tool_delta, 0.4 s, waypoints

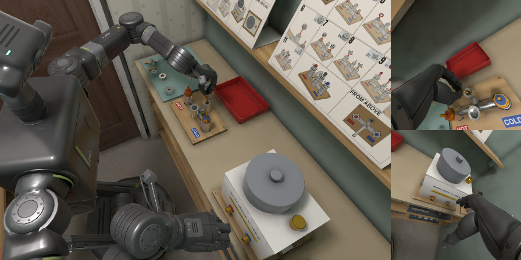R -3 598 113, -1 100 0, 99 0 17, 96, tips 15 -12 123, 21 106 124, 4 106 125, -13 107 122, -28 104 102. L 35 684 669, 0 100 0, -82 0 -57, 8, tips 16 -34 124, 24 -55 125, 6 -58 125, -10 -43 56, -22 -42 51. Base. Camera 834, -2 82 57, 100 2 0

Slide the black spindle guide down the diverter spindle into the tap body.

R501500499500500500500t500500500 L501500510500501500492t500493498i499502499m500506498r500500500l500500500 B500500500
